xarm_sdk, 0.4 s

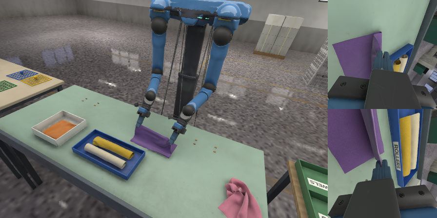R 493 -132 84, 69 -2 -72, 72 -3 69, 2. L 518 127 84, 67 -16 -72, 70 -18 69, 3. Base. Camera 1186 326 824, -75 -31 -58, -43 90 8
right.set_servo_cartesian([492.7, -131.6, 83.6, 136.2, -0.2, 88.0])
right.set_gripper_position(18)
left.set_servo_cartesian([518.5, 127.4, 84.3, 136.4, -0.4, 76.1])
left.set_gripper_position(28)
base.move(0.0, 0.0, 0.0)

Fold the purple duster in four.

right.set_servo_cartesian([465.9, -132.1, 60.3, 133.8, -0.2, 88.0])
right.set_gripper_position(0)
left.set_servo_cartesian([490.5, 128.1, 59.5, 134.3, -0.2, 76.1])
left.set_gripper_position(24)
base.move(0.0, -0.1, 0.0)
